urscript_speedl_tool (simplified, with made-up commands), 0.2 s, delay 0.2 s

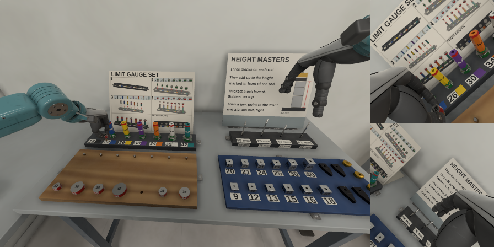R 273 160 319, 0 100 0, -5 0 100, 96, tips 15 -12 123, 21 106 124, 4 106 125. L -305 362 424, 1 100 0, -5 0 -100, 5, tips 15 -33 124, 16 -60 125, 7 -45 63. Base. Camera 463, 0 59 81, 100 0 0

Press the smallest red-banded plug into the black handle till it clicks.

right: speedl(in_tool([0.000, 0.000, 0.000, 0.00, 0.00, 0.00]), a=5)
right: rq_move(0)
right: set_thumb([0.000, 0.000, 0.000])
right: set_index([0.000, 0.000, 0.000])
right: set_middle([0.000, 0.000, 0.000])
left: speedl(in_tool([-0.159, -0.148, -0.055, 0.00, 0.00, 0.00]), a=5)
left: rq_move(255)
left: set_thumb([0.000, 0.000, 0.000])
left: set_index([0.000, 0.000, 0.000])
left: set_middle([0.000, 0.000, 0.000])
set_base([0.000, 0.000, 0.00])
